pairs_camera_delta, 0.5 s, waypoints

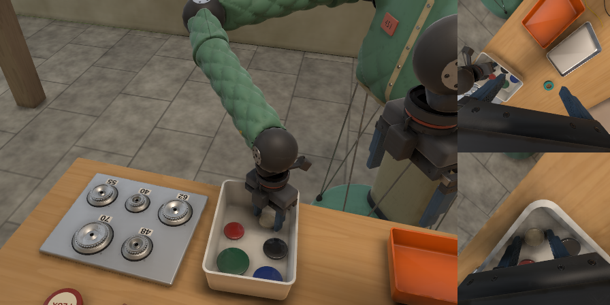R 91 151 894, 0 75 66, 69 48 -54, 52. L 248 50 560, 0 75 66, 34 63 -70, 110. Camera 724, 0 -75 -66

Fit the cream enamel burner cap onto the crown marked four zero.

R: position x=+0 y=+0 z=+0 rotation rx=+0.1 ry=+0.0 rz=+0.0 grip=-46 | L: position x=+0 y=+0 z=+0 rotation rx=-0.1 ry=+0.0 rz=+0.0
